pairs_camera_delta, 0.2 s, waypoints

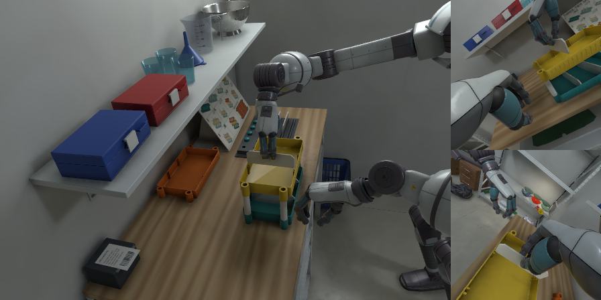R 148 9 1136, 9 84 54, -30 54 -79, 0, tips 21 49 153, 34 68 154, 10 67 155. L 252 195 977, -16 78 61, 95 29 -13, 21, tips 21 -38 153, 33 -78 154, 9 -79 155. Base. Camera 883, -12 -82 -55

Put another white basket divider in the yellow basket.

R: position x=+1 y=+4 z=+0 rotation rx=-0.5 ry=-0.3 rz=-0.4 thumb thumb_x=+2 thumb_y=+19 thumb_z=-7 index index_x=-2 index_y=-8 index_z=-3 middle middle_x=-2 middle_y=-12 middle_z=-6 | L: position x=+0 y=+0 z=+0 grip=+1 thumb thumb_x=+0 thumb_y=+0 thumb_z=+0 index index_x=+0 index_y=+0 index_z=+0 middle middle_x=+0 middle_y=+0 middle_z=+0 | base forward=+0 left=+0 turn_left=+0.0
